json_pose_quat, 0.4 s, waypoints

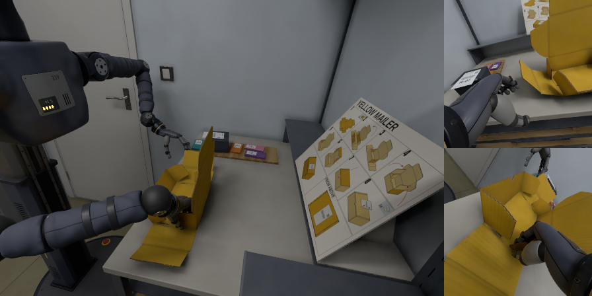R 538 -62 19, 21 4 -98, -16 99 1, 0, tips 14 39 124, 21 53 125, 4 53 125, -13 50 122, -29 50 109. L 380 295 64, 35 -38 -86, -93 -27 -27, 68, tips 15 -7 125, 21 -90 126, 4 -89 125, -13 -89 122, -27 -91 109. Base. Camera 746 -518 564, -16 87 -47, 98 21 4
{"right": {"position": [0.538, -0.062, 0.019], "rotation": [0.108, -0.081, 0.991, 0.011], "gripper": 0.000, "thumb": [0.014, 0.039, 0.124], "index": [0.021, 0.053, 0.125], "middle": [0.004, 0.053, 0.125], "ring": [-0.013, 0.050, 0.122], "little": [-0.029, 0.050, 0.109]}, "left": {"position": [0.380, 0.295, 0.064], "rotation": [0.036, 0.750, -0.605, 0.266], "gripper": 0.068, "thumb": [0.015, -0.007, 0.125], "index": [0.021, -0.090, 0.126], "middle": [0.004, -0.089, 0.125], "ring": [-0.013, -0.089, 0.122], "little": [-0.027, -0.091, 0.109]}, "base": [0.000, 0.000, 0.000]}

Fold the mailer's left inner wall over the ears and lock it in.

{"right": {"position": [0.537, -0.064, 0.012], "rotation": [0.103, -0.079, 0.991, 0.009], "thumb": [0.019, 0.051, 0.120], "index": [0.021, 0.048, 0.123], "middle": [0.004, 0.051, 0.125], "ring": [-0.011, 0.045, 0.120]}, "left": {"position": [0.386, 0.262, 0.039], "rotation": [0.002, 0.744, -0.587, 0.320], "gripper": 0.066, "thumb": [0.015, -0.006, 0.125], "index": [0.021, -0.088, 0.126], "middle": [0.004, -0.088, 0.125], "little": [-0.028, -0.091, 0.109]}}
